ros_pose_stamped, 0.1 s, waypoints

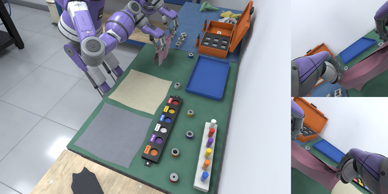R 438 -100 152, 18 0 -98, 98 0 18, 4, tips 15 40 122, 21 58 124, 4 60 124, -12 57 122. L 439 97 150, 18 0 -98, -98 0 -18, 0, tips 15 -46 122, 21 -58 126, 4 -56 125, -13 -52 122. Base. Camera 723 -944 731, -27 63 -73, 92 39 0
right_pose: {position: {x: 0.4379, y: -0.0995, z: 0.1516}, orientation: {x: 0.704, y: 0.704, z: 0.063, w: 0.064}}
right_gripper: {position: 0.0037}
right_thumb: {thumb_x: 0.0154, thumb_y: 0.0404, thumb_z: 0.1216}
right_index: {index_x: 0.0213, index_y: 0.0582, index_z: 0.1238}
right_middle: {middle_x: 0.0040, middle_y: 0.0601, middle_z: 0.1245}
right_ring: {ring_x: -0.0123, ring_y: 0.0566, ring_z: 0.1216}
left_pose: {position: {x: 0.4389, y: 0.0969, z: 0.1505}, orientation: {x: -0.703, y: 0.705, z: -0.064, w: 0.066}}
left_gripper: {position: 0.0000}
left_thumb: {thumb_x: 0.0152, thumb_y: -0.0455, thumb_z: 0.1219}
left_index: {index_x: 0.0211, index_y: -0.0580, index_z: 0.1257}
left_middle: {middle_x: 0.0037, middle_y: -0.0563, middle_z: 0.1246}
left_ring: {ring_x: -0.0126, ring_y: -0.0521, ring_z: 0.1218}
base: {forward: 0.0000, left: 0.0000, turn_left: 0.000}

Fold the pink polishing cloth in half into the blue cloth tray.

right_pose: {position: {x: 0.4532, y: -0.0996, z: 0.1716}, orientation: {x: 0.702, y: 0.702, z: 0.083, w: 0.085}}
right_gripper: {position: 0.0000}
right_thumb: {thumb_x: 0.0156, thumb_y: 0.0446, thumb_z: 0.1211}
right_index: {index_x: 0.0203, index_y: 0.0552, index_z: 0.1238}
right_middle: {middle_x: 0.0040, middle_y: 0.0581, middle_z: 0.1245}
right_ring: {ring_x: -0.0124, ring_y: 0.0556, ring_z: 0.1216}
left_pose: {position: {x: 0.4541, y: 0.0968, z: 0.1705}, orientation: {x: -0.701, y: 0.703, z: -0.084, w: 0.086}}
left_thumb: {thumb_x: 0.0159, thumb_y: -0.0493, thumb_z: 0.1207}
left_index: {index_x: 0.0205, index_y: -0.0503, index_z: 0.1229}
left_middle: {middle_x: 0.0041, middle_y: -0.0532, middle_z: 0.1234}
left_ring: {ring_x: -0.0126, ring_y: -0.0520, ring_z: 0.1219}
base: {forward: 0.0003, left: 0.0003, turn_left: 0.000}
